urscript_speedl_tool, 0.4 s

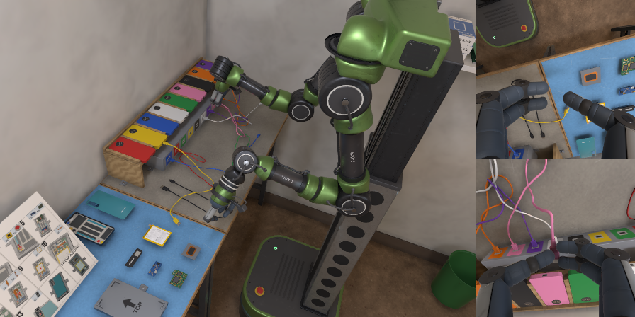R -5 904 1327, -17 98 11, -47 2 -88, 3, tips 0 -10 129, 12 10 131, -12 10 130. L 22 941 725, -7 100 2, -66 -3 -75, 18, tips 0 18 129, 12 -17 131, -12 -17 131. Base. Camera 1063, 6 68 73, 100 -9 0

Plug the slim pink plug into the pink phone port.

speedl(in_tool([-0.098, -0.048, 0.084, -0.03, 0.06, -0.13]), a=5) # right
rq_move(255) # right
set_thumb([0.000, 0.005, -0.005]) # right
set_index([0.000, -0.002, -0.003]) # right
set_middle([0.000, -0.005, -0.003]) # right
speedl(in_tool([-0.001, -0.002, -0.001, 0.00, 0.00, 0.00]), a=5) # left
rq_move(218) # left
set_thumb([0.000, 0.000, 0.000]) # left
set_index([0.000, 0.000, 0.000]) # left
set_middle([0.000, 0.000, 0.000]) # left
set_base([0.000, 0.000, 0.000])
